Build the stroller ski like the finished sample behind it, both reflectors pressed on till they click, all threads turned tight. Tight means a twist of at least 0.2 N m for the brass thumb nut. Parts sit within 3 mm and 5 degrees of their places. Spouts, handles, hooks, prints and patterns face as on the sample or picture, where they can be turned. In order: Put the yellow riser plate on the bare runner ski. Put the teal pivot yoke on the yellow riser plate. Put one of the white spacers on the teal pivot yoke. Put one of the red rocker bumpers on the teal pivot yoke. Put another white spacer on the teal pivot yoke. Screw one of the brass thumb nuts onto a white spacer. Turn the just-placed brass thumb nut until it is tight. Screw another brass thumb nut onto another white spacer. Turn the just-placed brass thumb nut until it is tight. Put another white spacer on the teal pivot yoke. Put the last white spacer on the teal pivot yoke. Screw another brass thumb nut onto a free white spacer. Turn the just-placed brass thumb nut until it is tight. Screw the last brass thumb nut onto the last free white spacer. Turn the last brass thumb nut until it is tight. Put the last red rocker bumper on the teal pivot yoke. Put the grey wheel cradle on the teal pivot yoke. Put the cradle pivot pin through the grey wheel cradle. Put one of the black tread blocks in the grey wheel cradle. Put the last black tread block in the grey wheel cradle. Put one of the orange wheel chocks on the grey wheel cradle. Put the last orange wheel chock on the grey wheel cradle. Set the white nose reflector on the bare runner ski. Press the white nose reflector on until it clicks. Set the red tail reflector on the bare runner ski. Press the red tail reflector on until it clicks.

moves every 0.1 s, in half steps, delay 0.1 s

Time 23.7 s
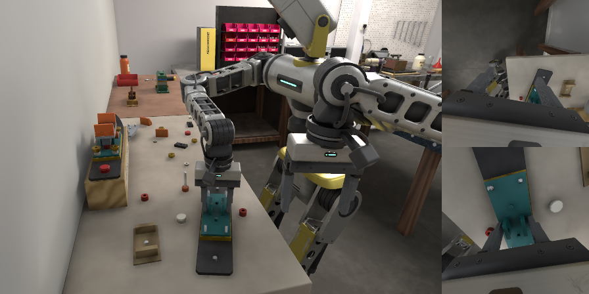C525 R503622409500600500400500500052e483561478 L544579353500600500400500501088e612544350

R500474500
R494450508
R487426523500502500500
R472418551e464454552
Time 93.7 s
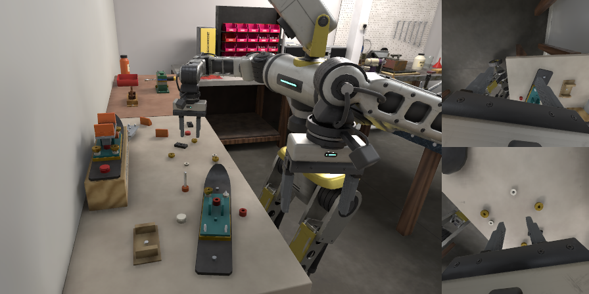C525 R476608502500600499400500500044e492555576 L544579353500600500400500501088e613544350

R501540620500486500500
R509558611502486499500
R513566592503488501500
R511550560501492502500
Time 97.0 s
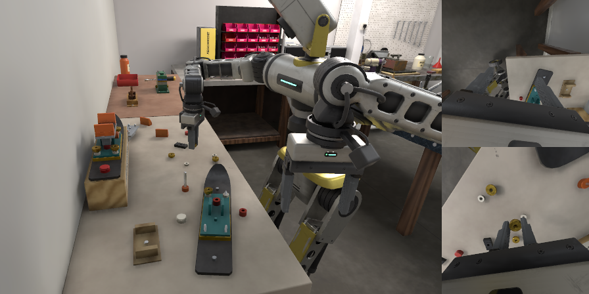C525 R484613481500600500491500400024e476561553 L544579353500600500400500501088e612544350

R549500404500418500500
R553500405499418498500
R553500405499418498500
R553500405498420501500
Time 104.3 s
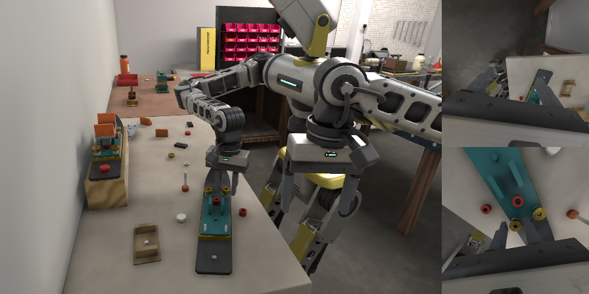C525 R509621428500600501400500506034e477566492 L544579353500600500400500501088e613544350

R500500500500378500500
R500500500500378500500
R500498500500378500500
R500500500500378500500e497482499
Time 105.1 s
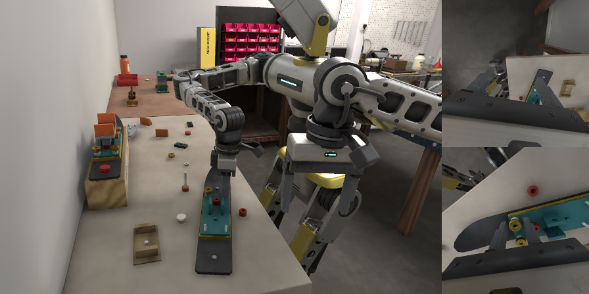C525 R509621428500600500517500401034e476560492 L544579353500600500400500501088e613544350

R500500500500404500500e497482499
R500500500500432500466
R500500500500464500500
R500500500500488500500
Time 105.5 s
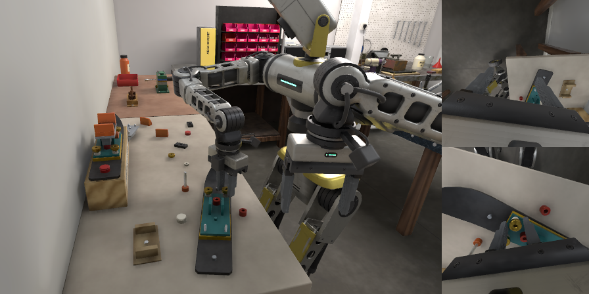C525 R509621428500600500572500430024e475558491 L544579353500600500400500501088e613544350

hold
R500500500500508500500
R500500500500550500500
R500500500500596500500
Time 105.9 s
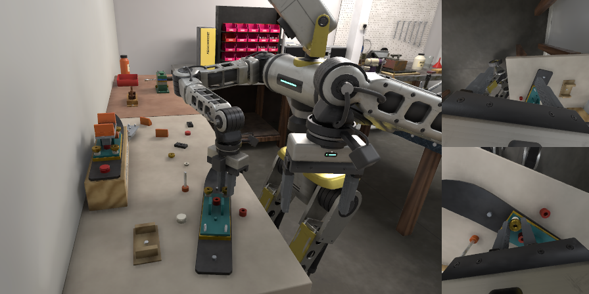C525 R509621428500600500569500427024e475558491 L544579353500600500400500501088e612544350

R500500500500618500500
R500500500500620500500
R500500500500622500500
R500500500500622500500e502508499
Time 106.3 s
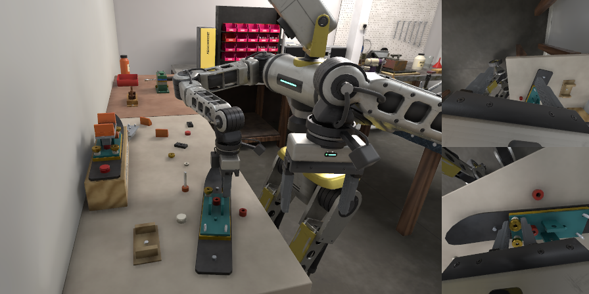C525 R509621428500600500491500400024e476562492 L544579353500600500400500501088e612544350

R500500500500622500500
R499500498500622500500
R499500498500622500500
R500500500500622500500
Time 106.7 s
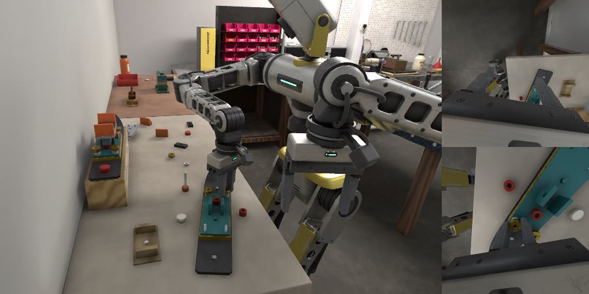C525 R509621428500600500416500446024e476565492 L544579353500600500400500501088e613544350

R500500500500622500500
R500500500500622500500
R500500500500622500500e504516501
R500500500500622500500
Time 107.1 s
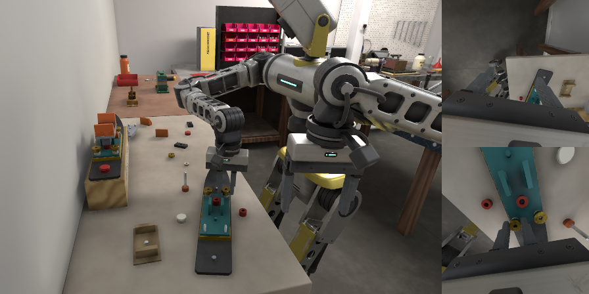C525 R509621428500600500405500532024e477569492 L544579353500600500400500501088e613544350

R500500500500620500500
R500500500500620500500
R500500500500622500500e506518500
R500500500500622500500
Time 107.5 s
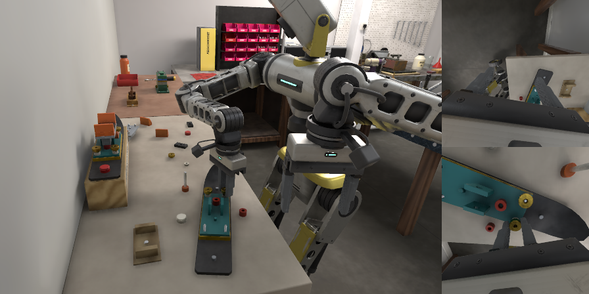C525 R509621428501600500466500594024e479573493 L544579353500600500400500501088e613544350

R500500500500622500500
R500500500500618500500
R501500502500596500500
R501500502500568500500
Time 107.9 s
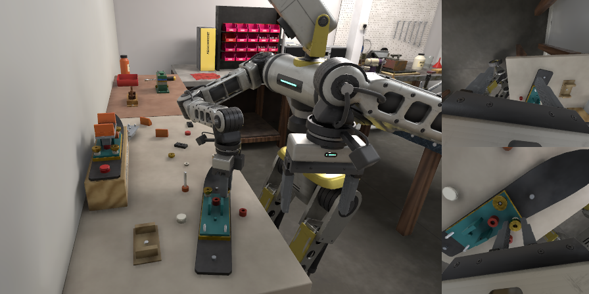C525 R509621428501600500550500587024e481579493 L544579353500600500400500501088e613544350

R502500499500536500500
hold
hold
R500500500500500500500
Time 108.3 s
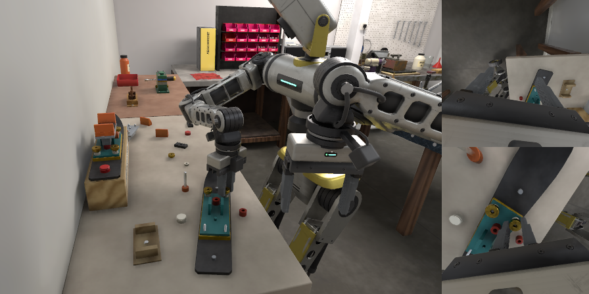C525 R509621428500600500568500573024e481580493 L544579353500600500400500501088e612544350

hold
R500500500500500500510
hold
hold
hold
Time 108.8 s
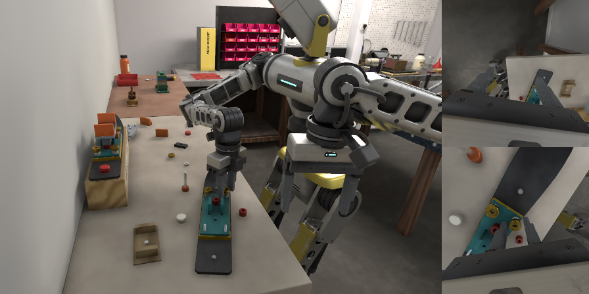C525 R509621428500600500568500573034e481580493 L544579353500600500400500501088e613544350

R500500500500474500500e494486500
R500500500500426500500
R500500500500390500500
R500500500500380500500
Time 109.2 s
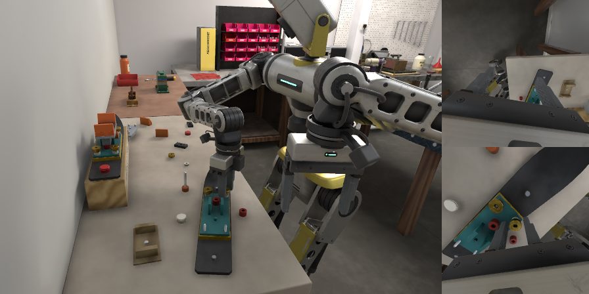C525 R509621428501600500528500596034e480576493 L544579353500600500400500501088e613544350

R498500501501378502500
R500500500500378500500
R500500500500378500500e491470497
R500500500502380499500
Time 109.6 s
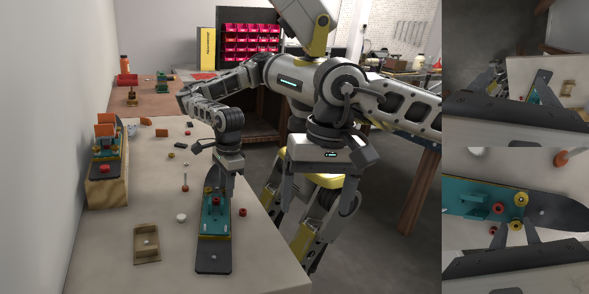C525 R509621428500600500442500581034e478571493 L544579353500600500400500501088e613544350

R500500500500380500500
R500500500500378500500
R498500501500378500500
R500500500500378500500
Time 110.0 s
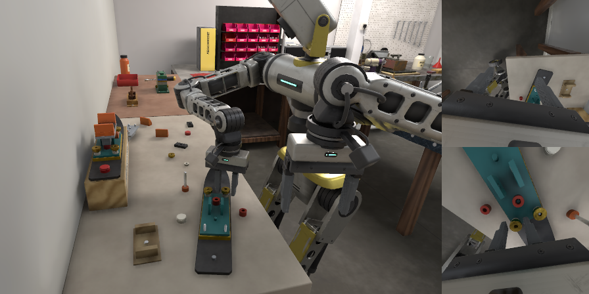C525 R509621428500600500400500506034e477567492 L544579353500600500400500501088e613544350

R500500500500378500500e496480499
R500498500500378500500
R500498500500378500500
R500500500501378502500
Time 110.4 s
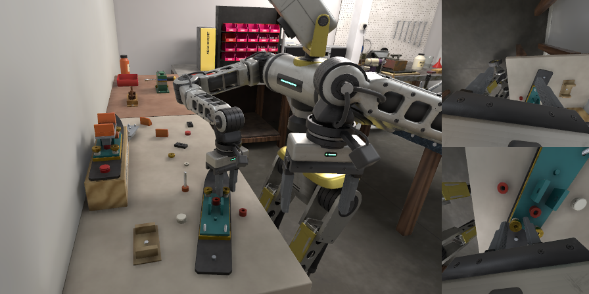C525 R509621428500600500434500425034e476563492 L544579353500600500400500501088e613544350

R500500500500380500500
R502500499500380500500e497478497
R500500500500378500500
R500500500500378500500
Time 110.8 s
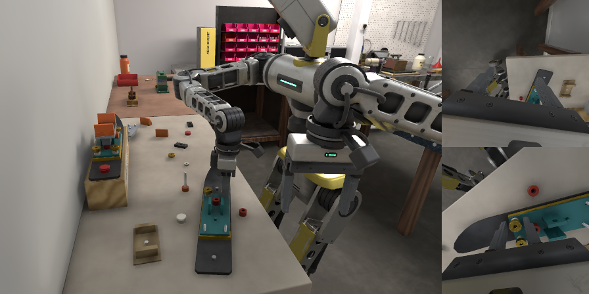C525 R509621428500600500517500401034e475559491 L544579353500600500400500501088e612545350

R500500500500392500500
R500500500500418500500
R500500500500448500466
R500500500500476500500
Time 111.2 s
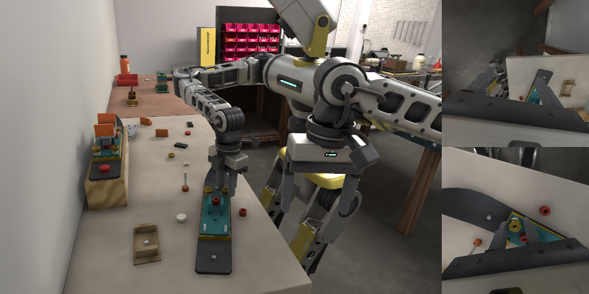C525 R509621428500600500571500430028e475558491 L544579353500600500400500501088e612544350

hold
hold
R500500500500528500500
R500500500500576500500
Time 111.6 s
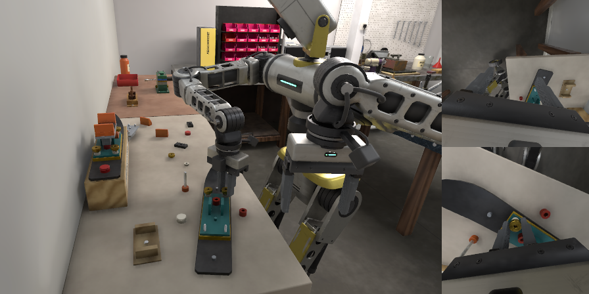C525 R509621428500600500568500427024e475558491 L544579353500600500400500501088e612544350

R500500500500610500500e501508502
R500500500500620500500
R500500500500622500500
R500500500500622500500
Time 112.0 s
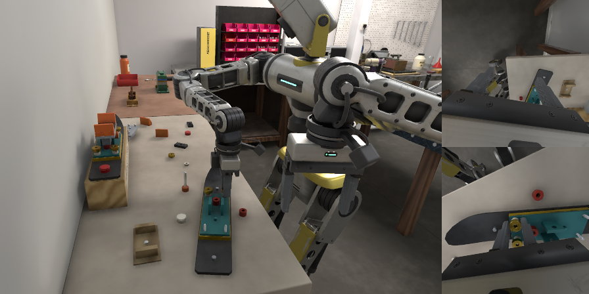C525 R509621428500600500490500400024e476561491 L544579353500600500400500501088e613544350

R500500500500622500500e501510502
R500500500500622500500
R500500500500622500500
R500500500500622500500
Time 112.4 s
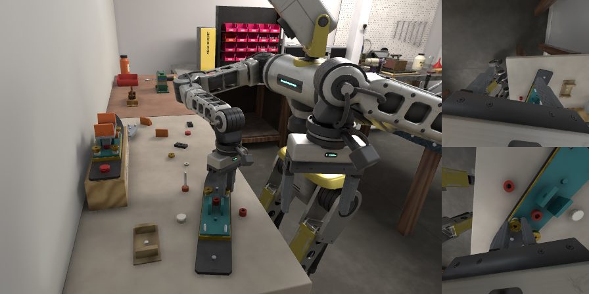C525 R509621428500600500416500446024e476564492 L544579353500600500400500501088e612544350

R500500500500622500500
R500500500500622500500
R500500500500620500500e504516501
R500500500500620500500
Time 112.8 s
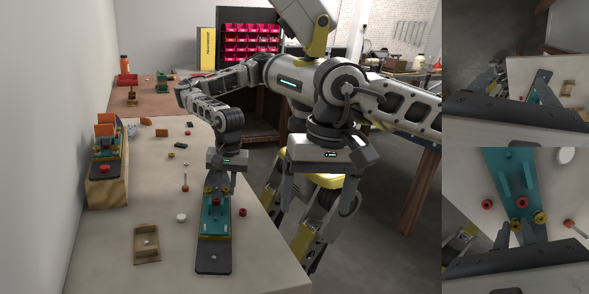C525 R509621428500600500405500532024e477568492 L544579353500600500400500501088e612544350

R501500502500622500500
R501500502500622500500e505518503
R500500500500622500500
R500500500500622500500
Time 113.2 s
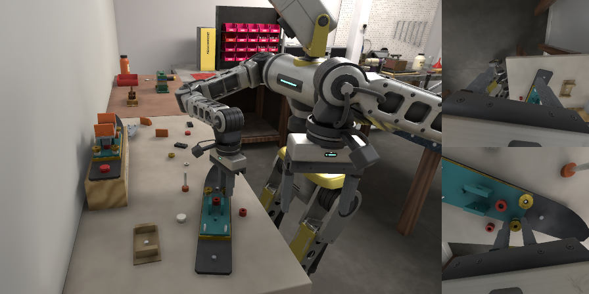C525 R509621428500600500466500594024e478572493 L544579353500600500400500501088e613544350

R500500500500622500500
R500500500500622500500e508522499
R502500499500608500500
R502500499500582500500
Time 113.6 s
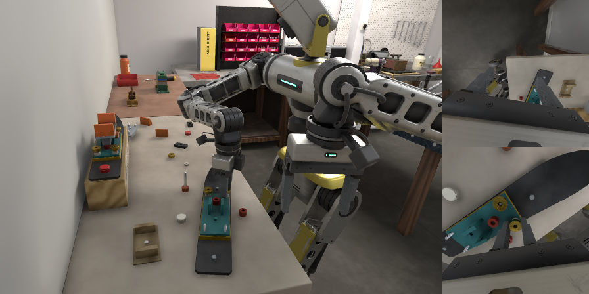C525 R509621428500600500549500587024e480578493 L544579353500600500400500501088e612544350

R500500500500552500500
hold
R500500500500506500500
hold
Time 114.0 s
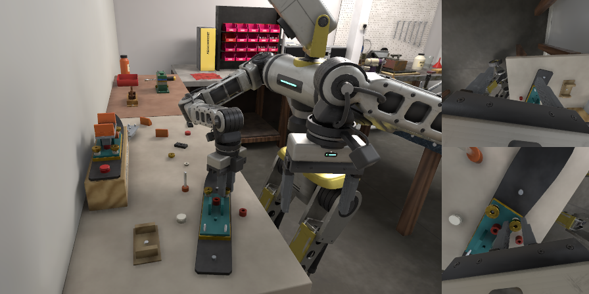C525 R509621428500600500568500573024e481579493 L544579353500600500400500501088e612544350

hold
R500500500500498500510
hold
R500500500500500500500
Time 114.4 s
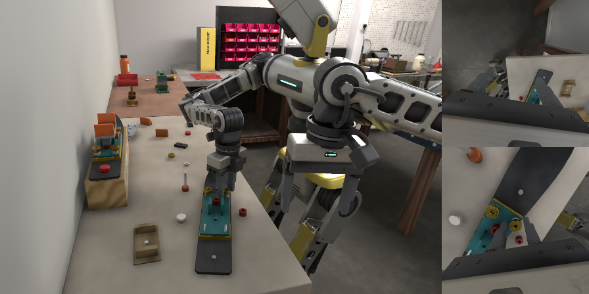C525 R509621428500600500568500573034e481579493 L544579353500600500400500501088e612544350

hold
R500500500500474500500
R500500500500426500500
R500500500500392500500e489470497
R500500500500380500500
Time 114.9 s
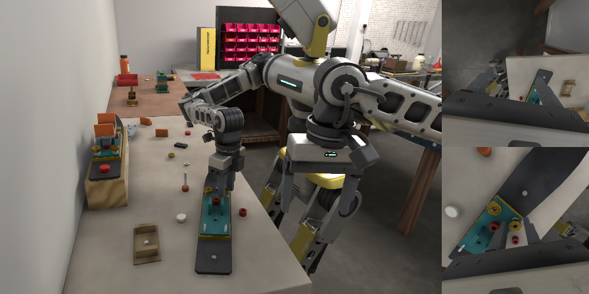C525 R509621428500600500539500592034e480576493 L544579353500600500400500501088e612544350

R500500500500378500500
R500500500500378500500
R500500500500378500500
R500500500500378500500
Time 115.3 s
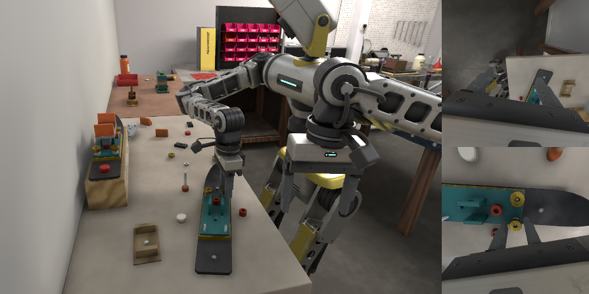C525 R509621428500600500452500588034e478571493 L544579353500600500400500501088e612544350

R500500500500378500500e493474498
R500500500500378500500
R500500500500380500500
R500500500500380500500
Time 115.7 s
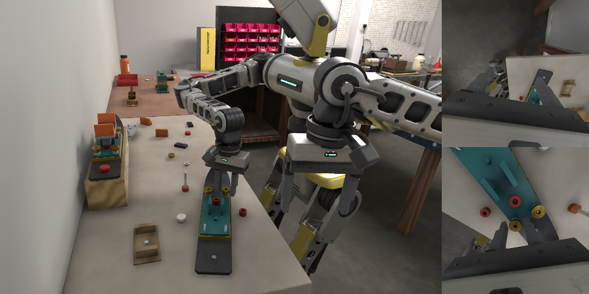C525 R509621428500600500401500516034e477567492 L544579353500600500400500501088e613544350

R498500501501378502500
R500500500501378502500
R502500499500378500500e497478497
R500500500500378500500
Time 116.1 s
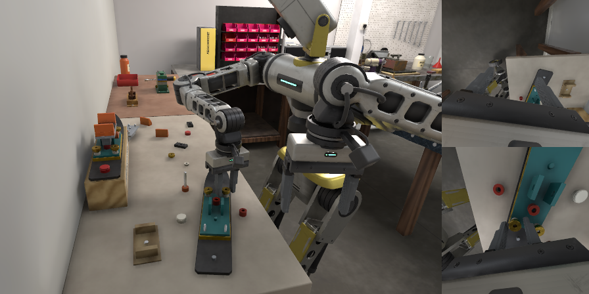C525 R509621428500600500426500433034e476563492 L544579353500600500400500501088e613544350

R499500498500378500500
R500500500500378500500
R500498500500378500500
R500500500500380500500
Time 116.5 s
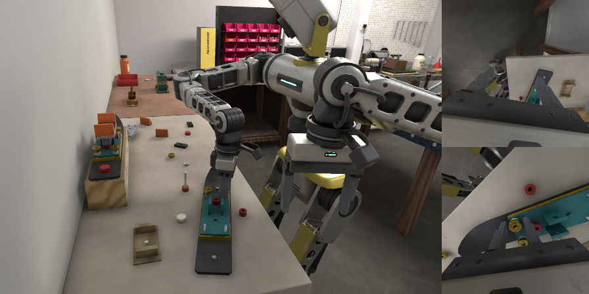C525 R509621428500600499506499400034e476560492 L544579353500600500400500501088e613544350

R500500500500394500500
R500500500500418500500e499488498
R500500500500448500466
R500500500500476500500
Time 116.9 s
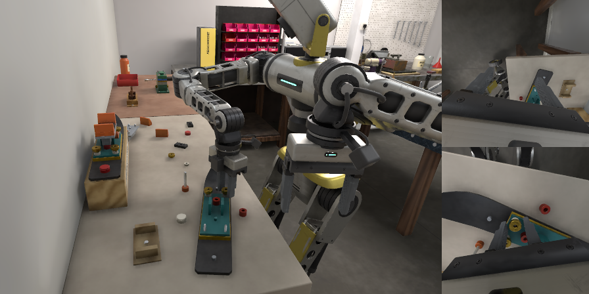C525 R509621428500600500569500428034e475558491 L544579353500600500400500501088e613544350

hold
hold
R500500500500528500500
R500500500500576500500
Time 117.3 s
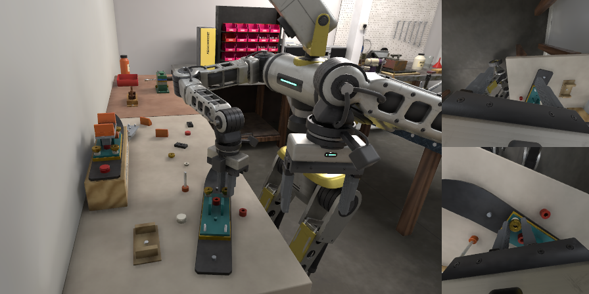C525 R509621428500600500572500431024e475558491 L544579353500600500400500501088e613544350

R500500500500610500500
R500500500500620500500e500506500
R500500500500620500500
R500500500500620500500
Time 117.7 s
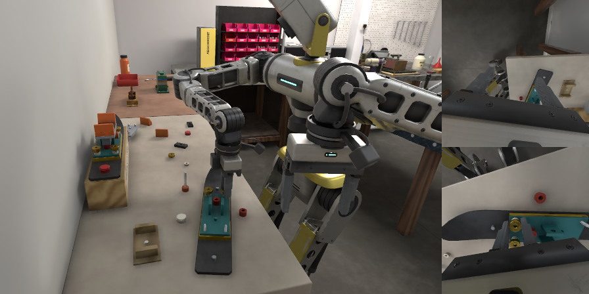C525 R509621428500600500502500400024e476560492 L544579353500600500400500501088e612545350

R500500500500622500500
R500500500500622500500
R500500500500622500500
R500500500500622500500
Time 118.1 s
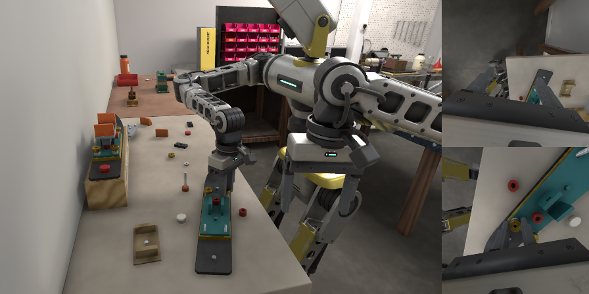C525 R509621428500600500423500436024e476564492 L544579353500600500400500501088e612544350

R500500500500622500500e503512501
R500500500500622500500
R500500500500622500500
R500500500500622500500
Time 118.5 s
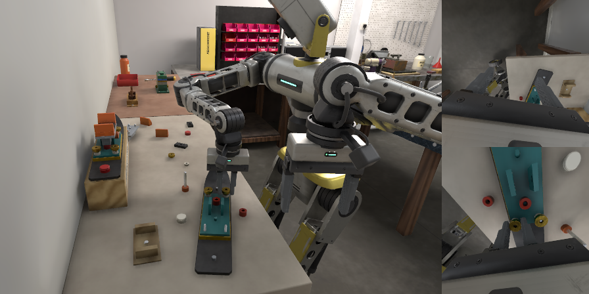C525 R509621428500600500402500521024e477568492 L544579353500600500400500501088e612544350

R500500500500622500500
R500500500500622500500e505518503
R500500500500622500500
R500500500500622500500
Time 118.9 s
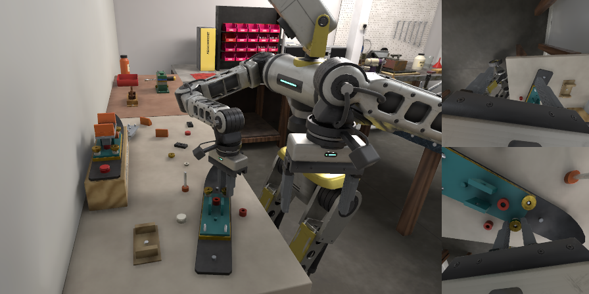C525 R509621428500600500456500590024e478572493 L544579353500600500400500501088e613544350

R500500500500622500500
R500500500500622500500e507520502
R500500500500608500500
R500500500500582500500
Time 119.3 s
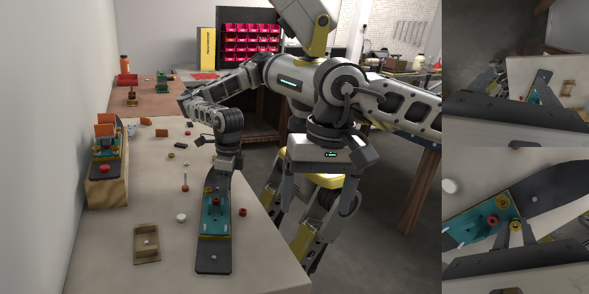C525 R509621428500600500542500591024e480577493 L544579353500600500400500501088e613544350

R500500500500552500500
hold
hold
R500500500500500500500
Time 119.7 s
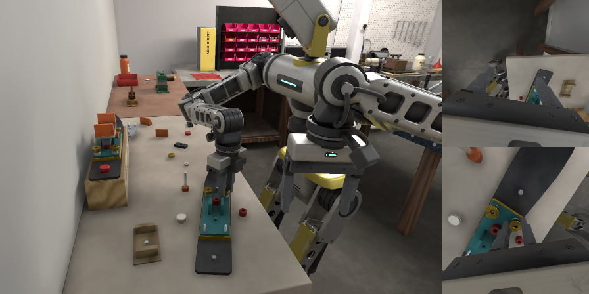C525 R509621428501600500568500573024e481579493 L544579353500600500400500501088e613544350

hold
R500500500500500500510
hold
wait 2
R500500500500474500500
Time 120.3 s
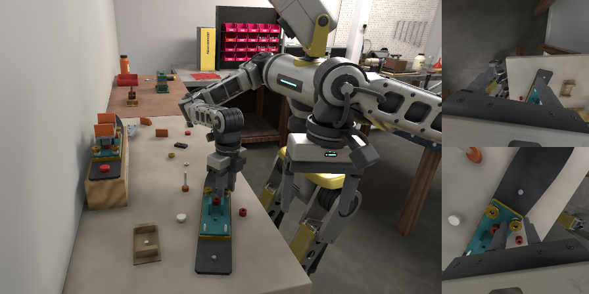C525 R509621428501600500568500573034e481579493 L544579353500600500400500501088e613544350

R500500500500426500500
R500500500500390500500
R500502500500380500500e489470497
R500500500500378500500
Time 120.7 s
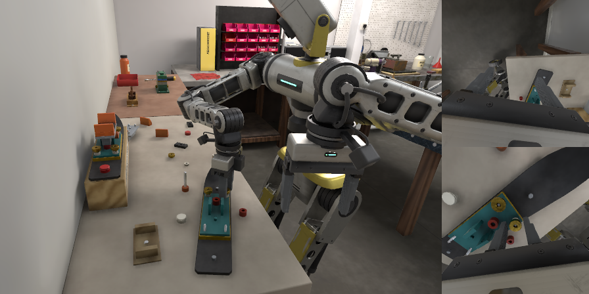C525 R509622428500600500517500599034e479574493 L544579353500600500400500501088e612544350

R500500500500378500500
R500500500500378500500
R500500500500380500500
R501500502502380499500
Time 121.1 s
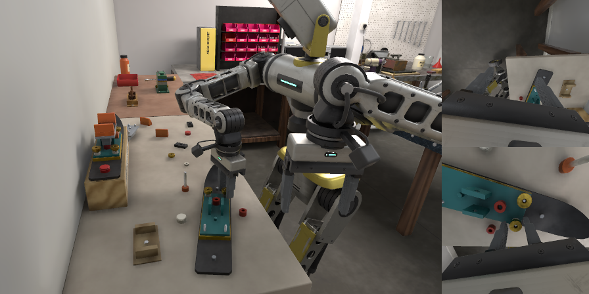C525 R509622428500600500433500574034e478570492 L544579353500600500400500501088e612544350

R500500500500378500500e493474498
R500500500500378500500
R500498500500378500500
R500500500500378500500
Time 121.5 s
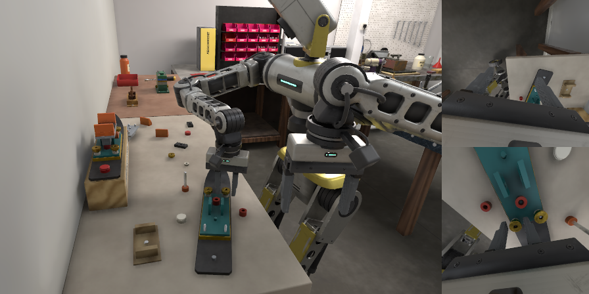C525 R509622428500600500400500494034e476565492 L544579353500600500400500501088e612544350

R500500500500378500500
R500500500500378500500
R499500498500378500500e497476497
R500500500500380500500
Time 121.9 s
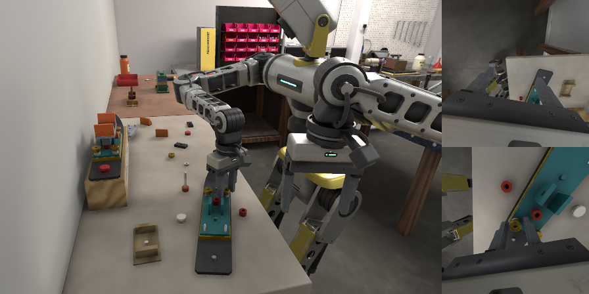C525 R509622428500600500443500418034e476562492 L544579353500600500400500501088e612544350

R500500500500380500500
R500500500500378500500
R500500500500378500500
R500500500500378500500
